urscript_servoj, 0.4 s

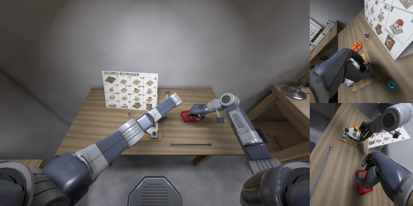R joints 62 45 -68 80 75 -82 -65, 481 -253 127, 0 0 -100, 34 94 0, 10, tips 17 29 107, 18 65 108, 6 43 74, -10 40 66, -21 39 60. L joints -30 57 -31 24 0 -104 132, 526 2 69, 0 0 -100, 1 -100 0, 31, tips 15 -23 125, 23 -70 126, 6 -70 125, -10 -40 66, -21 -39 59. Torso joints 716. Base. Head 0 50. Camera 112 -3 733, 64 0 -77, 0 -100 0
servoj([1.0822, 0.7889, -1.1876, 1.3926, 1.3095, -1.4289, -1.1409]) # right
rq_move(229) # right
set_thumb([0.017, 0.029, 0.107]) # right
set_index([0.018, 0.065, 0.108]) # right
set_middle([0.006, 0.043, 0.074]) # right
set_ring([-0.010, 0.040, 0.066]) # right
set_little([-0.021, 0.039, 0.060]) # right
servoj([-0.5234, 0.9985, -0.5471, 0.4205, -0.0086, -1.8132, 2.3101]) # left
rq_move(172) # left
set_thumb([0.015, -0.023, 0.125]) # left
set_index([0.023, -0.070, 0.126]) # left
set_middle([0.006, -0.070, 0.125]) # left
set_ring([-0.010, -0.040, 0.066]) # left
set_little([-0.021, -0.039, 0.059]) # left
set_torso([0.716])
set_base([0.000, 0.000, 0.0000])
set_head([-0.0003, 0.8727])

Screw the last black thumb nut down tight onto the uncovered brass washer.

servoj([1.0821, 0.7890, -1.1872, 1.3913, 1.3101, -1.4290, -1.1418]) # right
set_ring([-0.010, 0.040, 0.065]) # right
servoj([-0.5228, 0.9981, -0.5491, 0.4218, -0.0093, -1.8125, 2.3062]) # left
rq_move(206) # left
set_thumb([0.015, -0.030, 0.125]) # left
set_index([0.023, -0.064, 0.126]) # left
set_middle([0.006, -0.065, 0.125]) # left
set_base([0.000, 0.000, -0.0001])
